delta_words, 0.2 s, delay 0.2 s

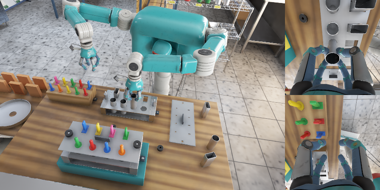R -262 625 844, 0 100 0, 81 0 58, 46, tips 0 -30 123, 30 0 123, 0 30 123, -30 0 123. L -11 669 658, -1 100 0, -60 -1 80, 26, tips 0 20 121, 19 0 121, 0 -19 121, -19 0 121. Camera 810, 4 70 71, 100 -5 0

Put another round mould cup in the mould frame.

R open 1t500500500i500500500m500500500r500500500 L down 4 close 15t500472481i462500468m500538467r538500469
